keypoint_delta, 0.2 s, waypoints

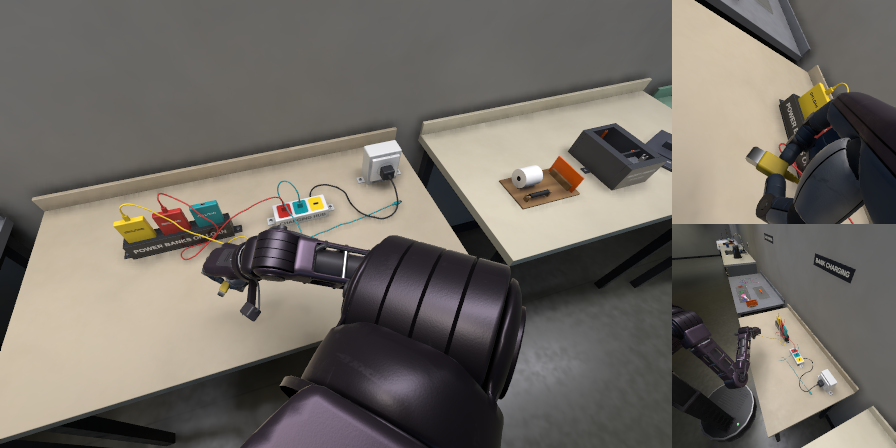R -206 550 277, -15 98 10, -94 -17 30, 5, tips 16 26 90, 15 49 91, 6 39 52, -9 36 46, -19 36 43. Base. Head -61 53. Camera 718, 0 80 60, 100 0 0

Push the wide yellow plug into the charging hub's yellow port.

R536493541498485570505486559t500512493i502489493m500500500r500500500l501499500 B500500500 E501500
